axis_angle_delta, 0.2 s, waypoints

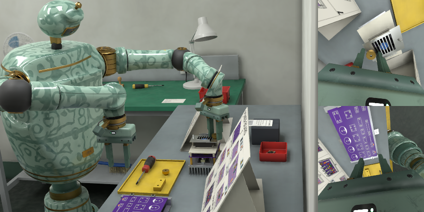R 421 -141 174, -1 -1 -100, -95 -32 1, 42. L 518 292 127, -1 1 -100, -93 36 1, 35. Base. Camera 1336 -1172 754, -56 78 -29, 82 56 -8

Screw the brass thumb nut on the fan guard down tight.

right position: -0.1 0.0 0.0; rotation: -0.28 -0.95 -0.11 0.3
left position: 0.0 0.1 0.1; rotation: 0.01 0.00 1.00 54.3; gripper: 3.4
base: 0.0 0.1 0.0
